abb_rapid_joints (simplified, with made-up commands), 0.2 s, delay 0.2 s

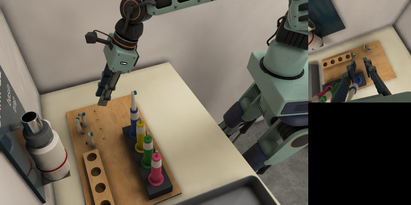R joints -52 45 -63 95 -118 -47 -44, 655 113 204, 42 9 -90, 21 -98 0, 30. Torso joints 398. Base. Camera 557 667 721, -7 -70 -71, -99 10 0
MoveAbsJ [-51.8,45.1,-62.8,94.7,-118.3,-47.4,-44.0], v10, fine, tool0;
g_MoveTo 30.3;
Set_torso [398.2];
Set_base [0.0,0.0,0.0];

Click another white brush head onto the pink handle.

MoveAbsJ [-32.6,53.7,-50.9,82.9,-109.4,-50.4,-65.6], v400, fine, tool0;
